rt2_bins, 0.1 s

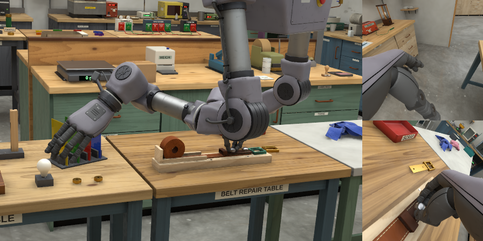R 334 -404 57, -1 0 -100, -20 -98 0, 16, tips 15 30 124, 22 61 126, 5 61 125, -12 41 57, -27 39 53. L 328 412 247, 48 9 -87, 17 -98 0, 96, tips 15 12 123, 26 -105 124, 5 -106 125, -16 -106 122, -40 -102 103. Base. Camera -661 1327 682, 56 -79 -26, -80 -59 6

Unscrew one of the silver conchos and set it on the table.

0 128 129 128 129 128 170 251 128 128 128 128 128 128 128 128 128 128 128 128 128 128 128 128 128 128 128 128 128 0 128 128 128 128 128 128 128 128 128 128 128 128 128 128 128 128 128 128
